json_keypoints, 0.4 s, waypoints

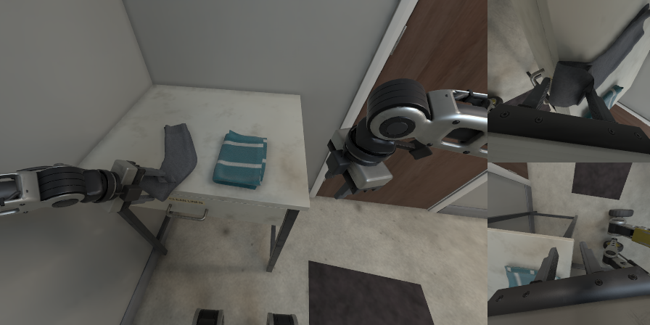R 374 -185 236, 14 -2 -99, -97 -22 -13, 40. L 412 267 141, 55 -33 -77, 66 -39 64, 66. Base. Head 3 49. Camera 118 4 588, 66 3 -75, 5 -100 0
{"right": {"points": [357.4, -183.3, 355.2, 402.6, -178.7, 240.2, 344.7, -191.8, 232.5]}, "left": {"points": [345.9, 307.1, 232.8, 440.3, 250.6, 168.4, 383.7, 284.3, 113.3]}, "base": [0.0, 0.0, 0.000], "head": [0.051, 0.851]}

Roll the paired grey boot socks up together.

{"left": {"points": [347.3, 306.1, 233.3, 425.3, 259.4, 152.9, 401.6, 273.5, 129.8]}, "base": [0.1, 0.0, 0.000]}
